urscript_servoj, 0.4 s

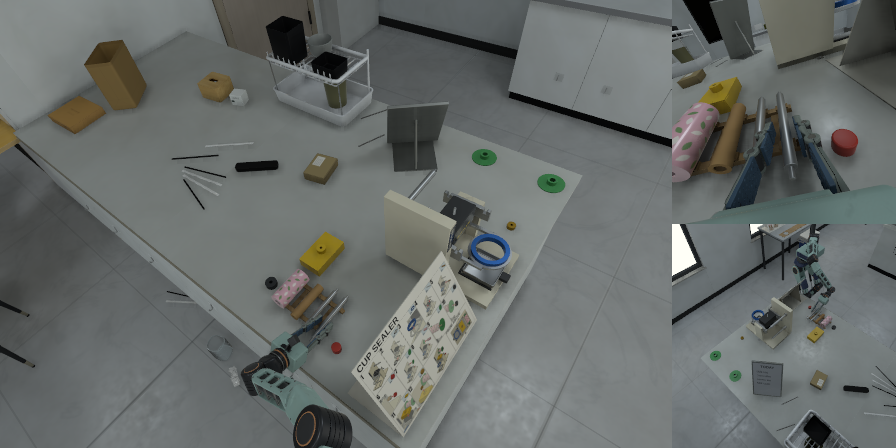R joints 59 89 48 71 41 -79 128, 512 -562 33, -2 -91 -41, -100 2 0, 33. Torso joints 371. Base. Camera 29 -238 1243, 45 -43 -78, -78 -61 -11
servoj([1.0333, 1.5474, 0.8307, 1.2358, 0.7132, -1.3788, 2.2380])
rq_move(194)
set_torso([0.371])
set_base([0.000, 0.000, 0.0000])

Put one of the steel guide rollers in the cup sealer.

servoj([1.0345, 1.5453, 0.8333, 1.2356, 0.7198, -1.3759, 2.2278])
rq_move(255)
set_base([0.000, 0.000, 0.0001])
